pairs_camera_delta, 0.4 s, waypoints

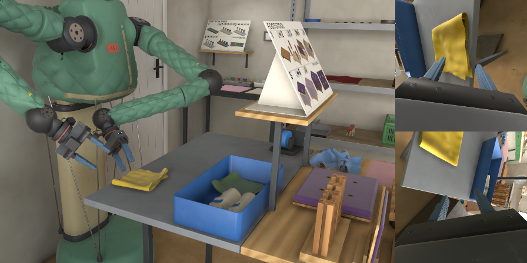R -310 83 1203, 74 59 34, 64 -76 -9, 60. L -273 124 1467, 49 84 -25, -51 51 69, 71. Base. Camera 1385, 2 -96 -28

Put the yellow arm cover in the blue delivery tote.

R: position x=+0 y=-1 z=+0 | L: position x=-6 y=+26 z=-3 rotation rx=-0.7 ry=-10.3 rz=-3.2 grip=+26 | base forward=+0 left=+0 turn_left=+0.0
